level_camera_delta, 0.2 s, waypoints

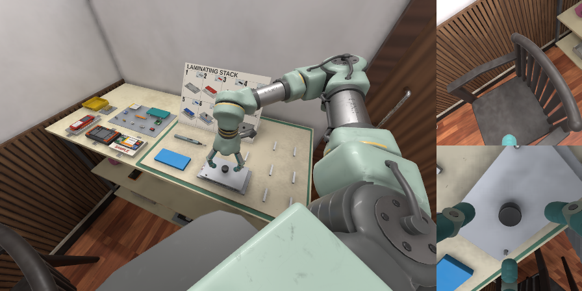R 29 475 363, -1 100 4, -18 3 -98, 73, tips 0 -44 147, 39 23 147, -38 22 147. L -589 241 -76, -60 58 55, 57 -16 80, 142, tips 0 82 147, 71 -41 147, -71 -41 147. Base. Head -33 47. Camera 577, 0 73 68, 100 0 0

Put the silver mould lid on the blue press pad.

R500440499496500499502t500499500i500500500m499500500 L500500500 B500500500 E502499
